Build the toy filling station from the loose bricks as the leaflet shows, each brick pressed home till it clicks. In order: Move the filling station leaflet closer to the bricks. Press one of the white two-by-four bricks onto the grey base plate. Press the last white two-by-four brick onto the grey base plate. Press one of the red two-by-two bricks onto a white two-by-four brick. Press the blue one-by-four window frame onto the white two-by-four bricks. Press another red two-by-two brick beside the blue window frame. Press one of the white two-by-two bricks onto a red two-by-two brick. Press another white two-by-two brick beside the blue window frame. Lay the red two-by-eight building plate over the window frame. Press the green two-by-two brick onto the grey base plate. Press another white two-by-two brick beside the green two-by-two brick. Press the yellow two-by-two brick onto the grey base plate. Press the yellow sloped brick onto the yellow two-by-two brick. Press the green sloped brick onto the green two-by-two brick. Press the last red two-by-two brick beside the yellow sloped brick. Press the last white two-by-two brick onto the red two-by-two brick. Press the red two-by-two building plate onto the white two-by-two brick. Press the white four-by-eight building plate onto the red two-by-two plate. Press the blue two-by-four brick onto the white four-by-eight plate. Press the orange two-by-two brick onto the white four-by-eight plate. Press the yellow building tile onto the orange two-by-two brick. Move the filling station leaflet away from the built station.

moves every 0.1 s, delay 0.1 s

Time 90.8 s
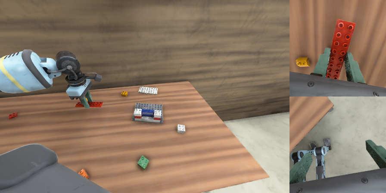C542 R600565248501600500593500464110e634536185 L431594340499600500500500400030e370540292 E521542

L555497493500502499500
L556497493500503499500
L556497493e537497528
L555497493500502500500e542493527
L555497493500502500500
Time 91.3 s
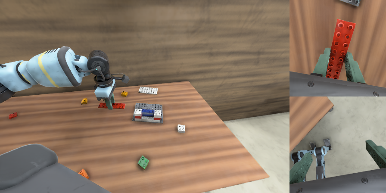C542 R600565248501600500593499464110e634536185 L461592337500600500495500400030e387539307 E521542

L555497493500503500500
L555497492
L555497492500502499500
L553499493500502499500
L545503494501502500500
